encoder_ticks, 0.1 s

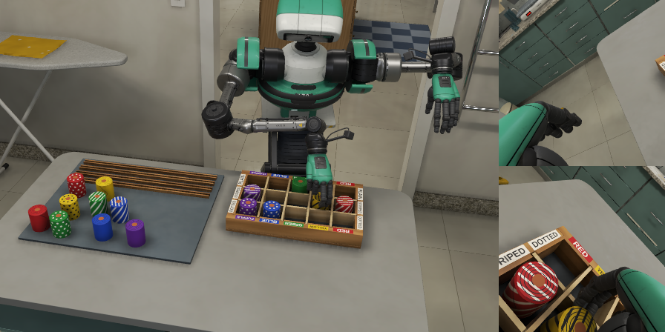R joints 82 20 -74 97 40 -86 65, 559 31 77, -1 0 -100, 99 10 -1, 45, tips 15 15 124, 24 76 125, 6 76 126, -10 43 56, -22 42 51. L joints 110 90 -64 119 89 -88 29, 443 363 293, 0 0 -100, -100 0 0, 96, tips 15 12 123, 21 -106 124, 4 -106 125, -13 -107 122, -28 -104 102. Torso joints 189. Base. Camera 1873 -212 1057, -83 1 -55, 0 100 2
2985,2277,1210,3155,2504,1067,2785,45,15,15,124,24,76,125,6,76,126,-10,43,56,-22,42,51,3297,3071,1318,3405,3057,1049,2383,96,15,12,123,21,-106,124,4,-106,125,-13,-107,122,-28,-104,102,189,0,0,2048

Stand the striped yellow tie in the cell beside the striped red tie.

2982,2276,1208,3153,2501,1071,2785,31,16,29,123,24,68,124,6,69,124,-11,43,56,-21,41,52,3297,3070,1317,3405,3057,1049,2383,96,15,12,123,21,-106,124,4,-106,125,-13,-107,122,-28,-104,102,189,0,0,2048
